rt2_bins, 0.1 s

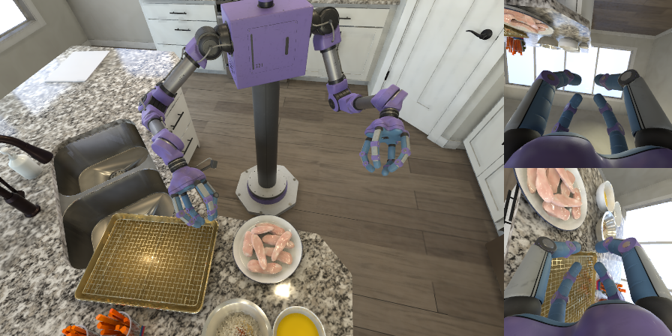R 694 -427 156, 81 23 -53, 47 -80 37, 45, tips 0 -32 179, 32 0 179, 0 32 179, -32 0 179. L 723 173 223, 78 -53 -32, 14 65 -75, 41, tips 0 30 179, 30 0 179, 0 -30 179, -30 0 179. Camera 1103 -338 892, -60 12 -79, 27 96 -6

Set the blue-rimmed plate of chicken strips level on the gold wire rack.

0 132 130 126 133 136 128 196 128 128 128 128 128 128 128 128 128 128 128 128 134 114 127 122 139 127 201 128 128 128 128 128 128 128 128 128 128 128 128
